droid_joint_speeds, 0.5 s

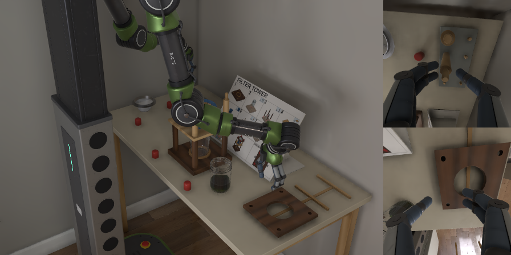R joints 37 5 74 32 -104 54, 402 -392 113, 0 0 -100, 0 -100 0, 58, tips 0 -38 145, 12 37 146, -12 37 146. L joints 28 23 55 27 -45 136, 599 459 141, 0 0 -100, 100 -3 0, 33, tips 0 25 145, 12 -24 147, -12 -25 147. Torso joints 824. Base. Camera -596 -1386 1170, 48 71 -52, 83 -56 0

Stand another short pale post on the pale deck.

[0.00, 0.00, 0.00, 0.00, 0.00, 0.00, 0.54, 0.000, 0.000, 0.000, 0.000, 0.000, 0.000, 0.000, 0.000, 0.000, 0.00, 0.04, -0.14, 0.06, 0.09, -0.07, 0.86, 0.000, -0.010, 0.000, 0.000, 0.013, 0.000, 0.000, 0.013, 0.000, 0.000, 0.000, 0.000, 0.000]
